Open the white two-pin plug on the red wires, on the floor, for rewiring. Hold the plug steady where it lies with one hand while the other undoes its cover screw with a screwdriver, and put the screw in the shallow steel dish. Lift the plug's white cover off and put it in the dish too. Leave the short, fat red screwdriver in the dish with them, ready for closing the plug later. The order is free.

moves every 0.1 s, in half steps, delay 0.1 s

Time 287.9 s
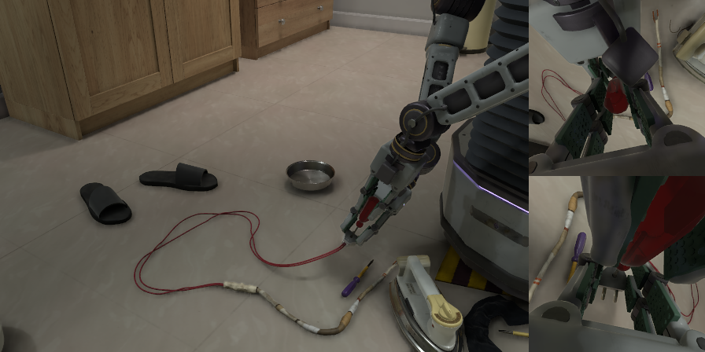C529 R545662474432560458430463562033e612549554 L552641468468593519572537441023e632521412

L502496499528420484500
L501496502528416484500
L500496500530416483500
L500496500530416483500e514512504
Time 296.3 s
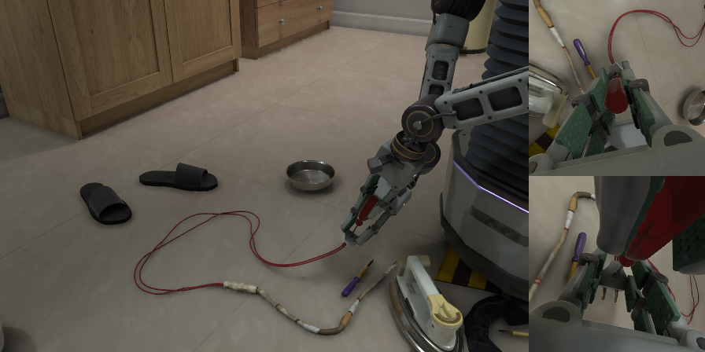C529 R545662474432560458430463562033e612549554 L552640468468593519432463564023e644533412

L503496501470584517500
L501496502470586517500
L502496499471586519500e478480494
L502498499471586519500
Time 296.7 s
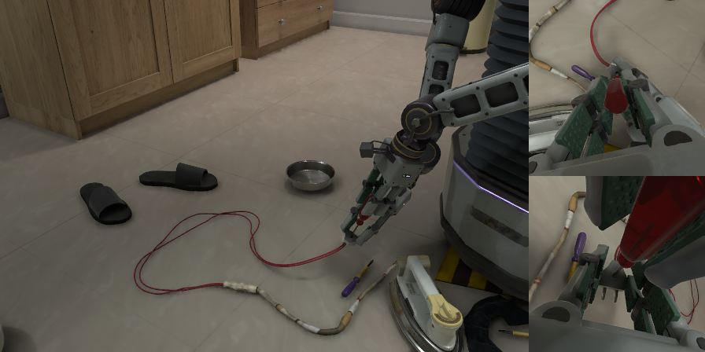C529 R545662474432560458430463562033e612549554 L552639468468593519486476596023e641530411

L502496499470586517500
L503496501470586517500
L501496502470584517500
L501496502470584517500e480480505
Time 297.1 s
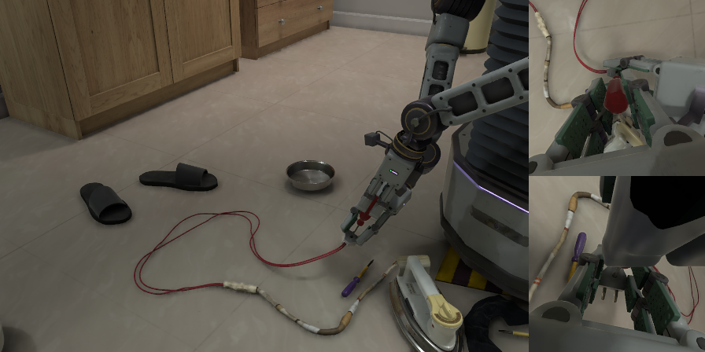C529 R545662474432560458430463562033e612549554 L552640468468593519549499587023e637526410

L503496501470584517500
L502496496473582518500
L502496499473582518500
L500496500472582516500e483482507
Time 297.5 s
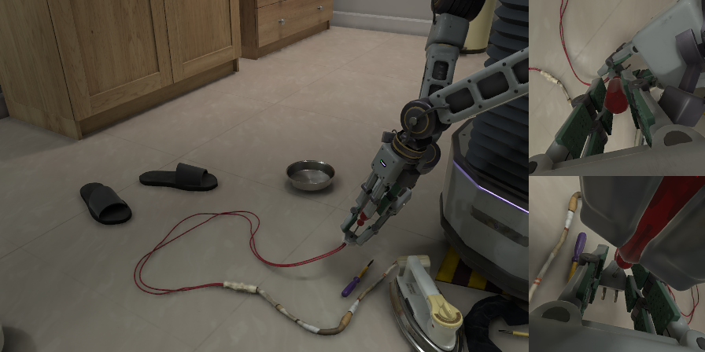C529 R545662474432560458430463562033e612549554 L552640468468593519589523540023e633522410

L501496502470582517500
L502496499470584517500
L502496499473582518500
L500498500478568515500
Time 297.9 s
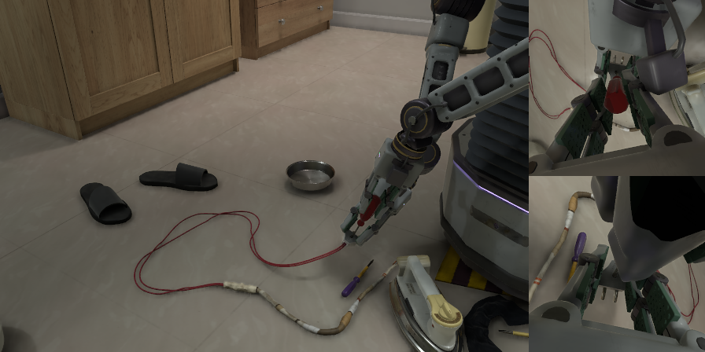C529 R545662474432560458430463562033e612549554 L552640468468593519590536475023e630519411

L501500502484548512500e506510506
L498500501490526506500
L499500498497510502500e512516505
L500498500
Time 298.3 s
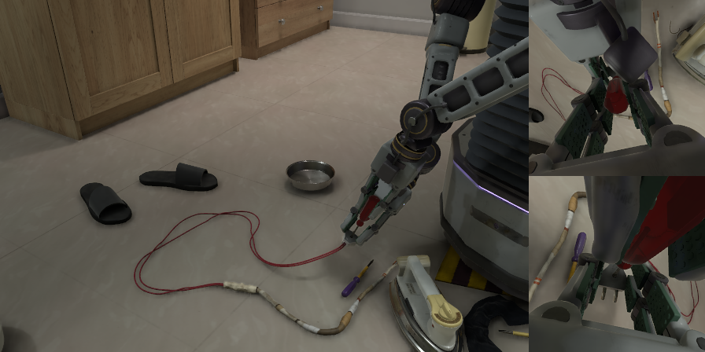C529 R545662474432560458430463562033e612549554 L552640468468593519571537440023e630519412

L503498501
L504498502
L505498504
hold
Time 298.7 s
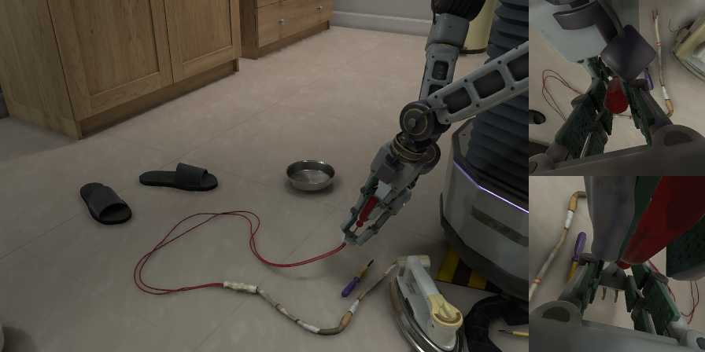C529 R545662474432560458430463562033e612549554 L552640468468593519570537439023e631520412

L504496502
hold
L500498500
hold
